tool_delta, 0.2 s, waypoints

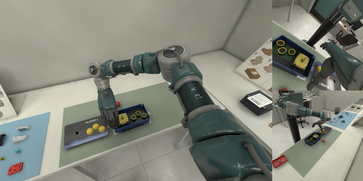R -113 498 326, 1 100 -4, 34 -4 -94, 96, tips 15 -30 113, 21 123 113, 4 123 115, -12 123 111, -29 119 91. Base. Head -20 46. Camera 608, 0 72 69, 100 0 0

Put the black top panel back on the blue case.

R450498506503499500500t500501501i500498501m500500500r500499501l500499501 B500500500
